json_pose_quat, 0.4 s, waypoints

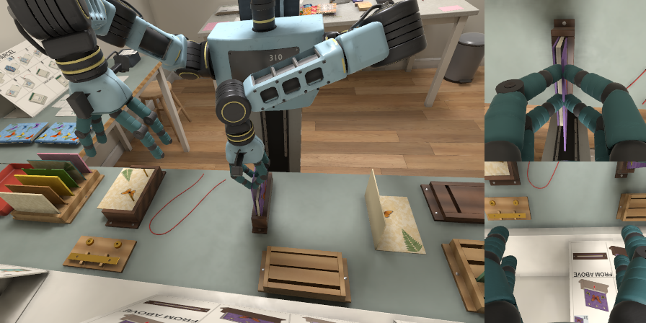R 530 -190 366, 0 0 -100, 0 100 0, 112, tips 19 -66 131, 19 66 131, -19 66 131, -19 -66 131. L 410 -6 156, -3 6 -100, -1 -100 -6, 0, tips 19 4 130, 19 -8 131, -19 -7 130, -19 5 130. Base. Camera 850 112 643, -70 -22 -68, -17 98 -13
{"right": {"position": [0.530, -0.190, 0.366], "rotation": [0.001, 0.000, -1.000, 0.001], "gripper": 0.112, "thumb": [0.019, -0.066, 0.131], "index": [0.019, 0.066, 0.131], "middle": [-0.019, 0.066, 0.131], "ring": [-0.019, -0.066, 0.131]}, "left": {"position": [0.410, -0.006, 0.156], "rotation": [0.032, -0.999, 0.005, 0.014], "gripper": 0.000, "thumb": [0.019, 0.004, 0.130], "index": [0.019, -0.008, 0.131], "middle": [-0.019, -0.007, 0.130], "ring": [-0.019, 0.005, 0.130]}, "base": [0.000, 0.000, 0.000]}

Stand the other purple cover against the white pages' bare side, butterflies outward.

{"right": {"position": [0.530, -0.190, 0.367]}, "left": {"position": [0.411, -0.005, 0.150], "rotation": [0.039, -0.999, 0.005, 0.016], "thumb": [0.019, -0.024, 0.110], "index": [0.019, 0.033, 0.095], "middle": [-0.019, 0.033, 0.096], "ring": [-0.019, -0.032, 0.097]}}
